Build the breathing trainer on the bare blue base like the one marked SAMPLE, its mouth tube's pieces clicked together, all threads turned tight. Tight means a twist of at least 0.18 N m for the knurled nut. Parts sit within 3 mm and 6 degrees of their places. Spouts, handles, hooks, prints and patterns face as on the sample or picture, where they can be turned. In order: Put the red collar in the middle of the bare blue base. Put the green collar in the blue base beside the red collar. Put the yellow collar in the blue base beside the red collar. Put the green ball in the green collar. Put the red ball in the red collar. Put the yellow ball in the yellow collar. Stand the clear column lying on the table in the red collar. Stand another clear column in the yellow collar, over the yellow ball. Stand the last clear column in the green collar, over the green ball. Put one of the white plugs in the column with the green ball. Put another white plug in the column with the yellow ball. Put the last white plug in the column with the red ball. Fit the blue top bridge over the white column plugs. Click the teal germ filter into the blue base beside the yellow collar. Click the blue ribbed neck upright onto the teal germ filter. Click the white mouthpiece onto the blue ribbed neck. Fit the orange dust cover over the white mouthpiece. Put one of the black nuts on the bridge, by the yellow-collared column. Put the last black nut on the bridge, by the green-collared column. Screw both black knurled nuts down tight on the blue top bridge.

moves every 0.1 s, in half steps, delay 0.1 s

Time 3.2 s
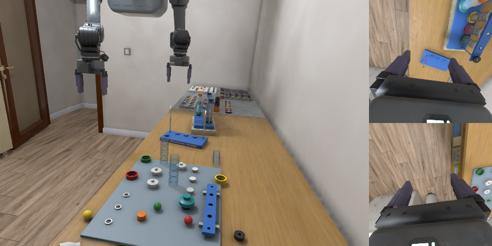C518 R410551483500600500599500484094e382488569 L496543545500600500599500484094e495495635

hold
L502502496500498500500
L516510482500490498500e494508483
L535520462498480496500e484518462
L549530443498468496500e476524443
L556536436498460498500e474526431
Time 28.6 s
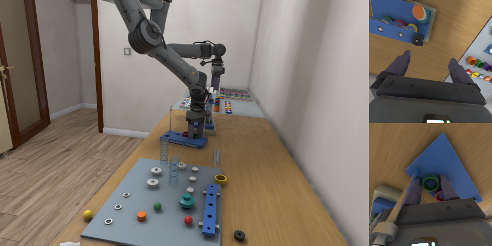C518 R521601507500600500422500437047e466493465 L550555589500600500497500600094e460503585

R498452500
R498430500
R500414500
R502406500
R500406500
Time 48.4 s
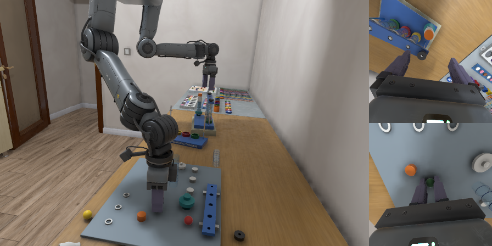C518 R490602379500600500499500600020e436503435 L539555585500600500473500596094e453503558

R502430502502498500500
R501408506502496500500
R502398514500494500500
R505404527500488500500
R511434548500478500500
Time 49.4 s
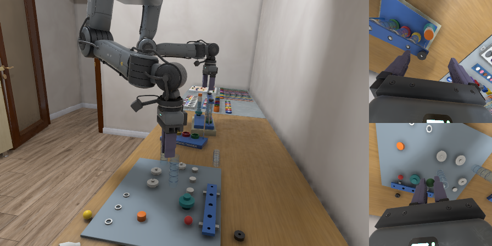C518 R495573402500600499460501591020e425500452 L539555585500600500473500596094e453503558

R520500575502462500500
R520500575502464500500
R518500574500464500500
R518500574500462498500
R518500574502462498500
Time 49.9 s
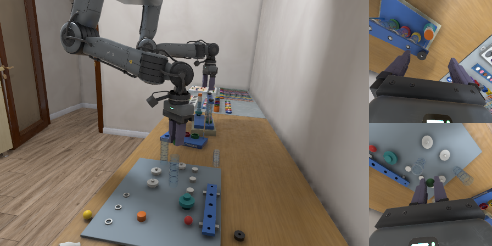C518 R500573420500600499432500574020e418499445 L539555585500600500473500596094e453503558

R520500575502464500500
R520500575500464500500
R518500574500462500500
R518500574500462500500
R520502575502464500500
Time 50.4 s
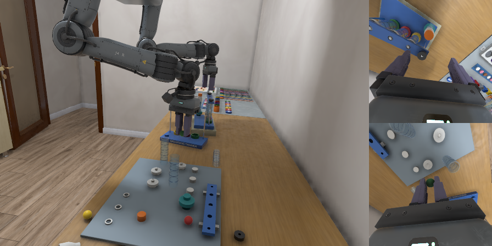C518 R505573444500600499409501541020e420499432 L539555585500600500473500596094e453503558

R518500572502464500500
R518500574500462500500
R518500574500462500500
R518500574502464500500
R518500574502464500500
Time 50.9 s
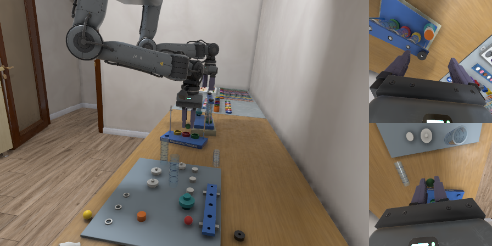C518 R510573464500600500400500506020e431502429 L539555585500600500473500596094e453503558

R520500575500464500500
R520500575500462500500
R518500574500462500500
R518500574500464500500
R518498574502464500500
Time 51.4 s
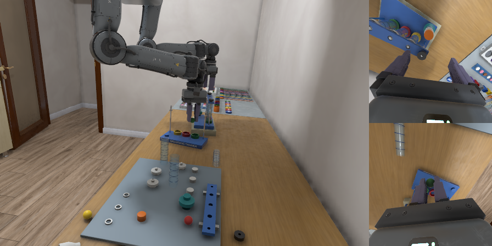C518 R515573483500600499403500474020e444504432 L539555585500600500473500596094e453503558

R518498574502464500500
R518504574500464500500
R518520571500466500500
R515540562500470500500
R510566539502480500500
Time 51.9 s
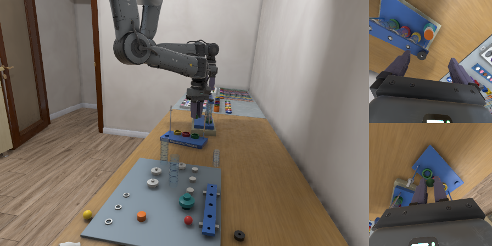C518 R520578505500600499419500441020e464502442 L539555585500600500473500596094e453503558

R504584519502490500500e545488509
R502574502e529492509
R500550500
R500524500
R500508500
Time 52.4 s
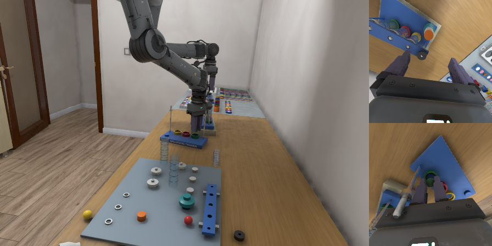C518 R521594507500600500422500437020e472500444 L539555585500600500473500596094e453503558

hold
hold
R498508498
R498518498
R498518498
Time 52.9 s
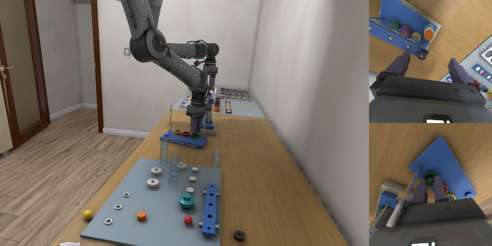C518 R521596507500600500422500437020e473500444 L539555585500600500473500596094e453503558

R500512500
R500506500
hold
hold
R500500500500500500510
R500500500500500500508
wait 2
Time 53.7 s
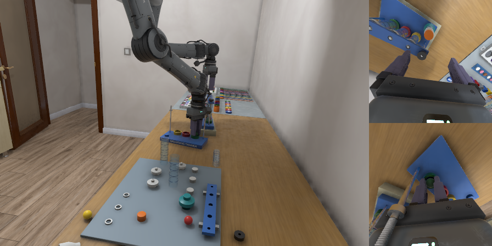C518 R521598507500600500422500437020e474500445 L539555585500600500473500596094e453503558

hold
hold
R500496502
R498480502
R498458500
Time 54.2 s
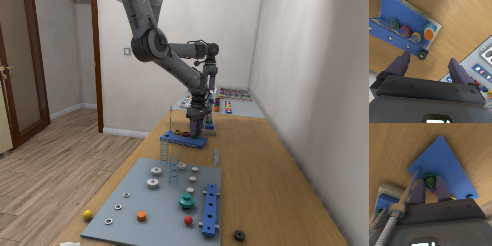C518 R521597507500600500422500437028e473500444 L539555585500600500473500596094e453503558

R500432500
R500410500
R499398494500502500500
R498398482500506500505
R498406462500514502500
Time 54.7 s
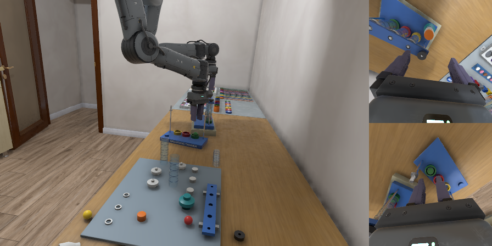C518 R520574506501600501421501438028e461503443 L539555585500600500473500596094e453503558

R497420441498524502500
R493446419498532500500
R493470407498534500500
R491492400500536502500
R493506405500538502500
